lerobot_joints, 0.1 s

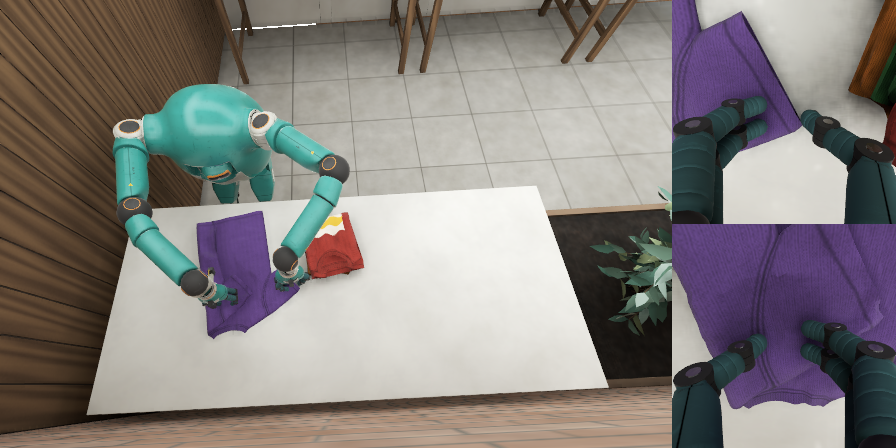R joints 127 17 -94 39 110 -82 -53, 623 62 827, 0 3 -100, -18 98 3, 30, tips 0 -24 145, 12 23 146, -12 22 147. L joints 120 77 -96 91 105 -73 -43, 573 293 824, 3 -6 -100, -18 98 -6, 30, tips 0 24 146, 12 -23 147, -12 -23 147. Torso joints 356. Base. Camera 899 471 1963, -43 -2 -90, 4 100 -4
{"right_j1.pos": 126.9, "right_j2.pos": 16.7, "right_j3.pos": -94.0, "right_j4.pos": 39.4, "right_j5.pos": 110.2, "right_j6.pos": -82.2, "right_j7.pos": -52.6, "right_grip.pos": 23, "right_thumb_x.pos": 0.0, "right_thumb_y.pos": -23.9, "right_thumb_z.pos": 145.4, "right_index_x.pos": 11.5, "right_index_y.pos": 23.1, "right_index_z.pos": 146.4, "right_middle_x.pos": -11.5, "right_middle_y.pos": 22.5, "right_middle_z.pos": 146.7, "left_j1.pos": 119.7, "left_j2.pos": 76.9, "left_j3.pos": -95.8, "left_j4.pos": 90.6, "left_j5.pos": 104.8, "left_j6.pos": -73.0, "left_j7.pos": -43.2, "left_grip.pos": 23, "left_thumb_x.pos": 0.0, "left_thumb_y.pos": 23.8, "left_thumb_z.pos": 145.5, "left_index_x.pos": 11.5, "left_index_y.pos": -22.9, "left_index_z.pos": 146.6, "left_middle_x.pos": -11.5, "left_middle_y.pos": -22.8, "left_middle_z.pos": 146.8, "t1.pos": 356.1, "forward.pos": 0.0, "left.pos": 0.0, "turn_left.pos": 0.0}

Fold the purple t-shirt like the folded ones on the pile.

{"right_j1.pos": 126.7, "right_j2.pos": 16.6, "right_j3.pos": -94.0, "right_j4.pos": 39.3, "right_j5.pos": 110.0, "right_j6.pos": -82.0, "right_j7.pos": -52.7, "right_grip.pos": 23, "right_thumb_x.pos": 0.0, "right_thumb_y.pos": -23.8, "right_thumb_z.pos": 145.4, "right_index_x.pos": 11.5, "right_index_y.pos": 22.4, "right_index_z.pos": 146.3, "right_middle_x.pos": -11.5, "right_middle_y.pos": 22.6, "right_middle_z.pos": 146.6, "left_j1.pos": 119.1, "left_j2.pos": 76.8, "left_j3.pos": -95.9, "left_j4.pos": 90.5, "left_j5.pos": 104.5, "left_j6.pos": -72.4, "left_j7.pos": -43.2, "left_grip.pos": 24, "left_thumb_x.pos": 0.0, "left_thumb_y.pos": 23.9, "left_thumb_z.pos": 145.5, "left_index_x.pos": 11.5, "left_index_y.pos": -22.4, "left_index_z.pos": 146.4, "left_middle_x.pos": -11.5, "left_middle_y.pos": -22.1, "left_middle_z.pos": 146.7, "t1.pos": 356.1, "forward.pos": 0.0, "left.pos": 0.2, "turn_left.pos": 0.0}
